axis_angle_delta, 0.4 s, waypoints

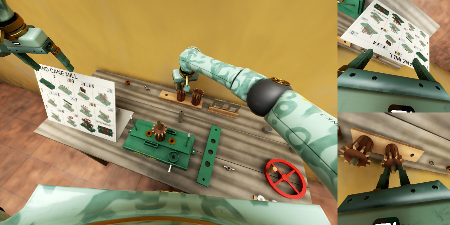R 642 -34 131, 32 8 -95, -25 97 -1, 25. L 484 426 340, 15 1 -99, -1 100 1, 110. Base. Camera 125 5 622, 57 4 -82, 6 -100 0

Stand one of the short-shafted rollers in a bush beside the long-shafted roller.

right position: 0.0 0.0 -0.4; rotation: 0.30 -0.95 0.01 0.3
left position: -0.1 -0.1 -0.1; rotation: -0.79 0.60 0.15 0.5
base: 0.0 0.0 0.0
